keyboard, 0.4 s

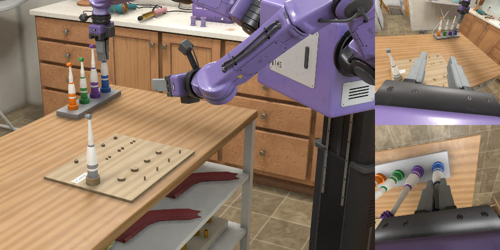R -302 589 2118, 0 100 0, 42 0 91, 13. L -52 460 1420, -56 25 79, 81 1 58, 42. Base. Camera 742, 0 37 93, 100 0 0

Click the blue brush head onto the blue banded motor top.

R> f8 z14
